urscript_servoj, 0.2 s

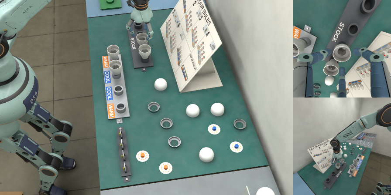R joints -36 46 75 -6 53 23, 474 360 108, 0 0 -100, 96 29 0, 64, tips 0 -40 146, 35 20 146, -34 20 146. Torso joints 274. Base. Camera 710 -908 1265, -11 61 -78, 99 15 -2
servoj([-0.6314, 0.7977, 1.3155, -0.1009, 0.9189, 0.3935])
rq_move(141)
set_thumb([0.000, -0.040, 0.146])
set_index([0.035, 0.020, 0.146])
set_middle([-0.034, 0.020, 0.146])
set_torso([0.274])
set_base([0.000, 0.000, 0.0000])

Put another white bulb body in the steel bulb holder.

servoj([-0.6314, 0.8029, 1.3133, -0.1037, 0.9196, 0.3912])
set_thumb([0.000, -0.039, 0.146])
set_index([0.034, 0.019, 0.146])
set_middle([-0.035, 0.020, 0.146])
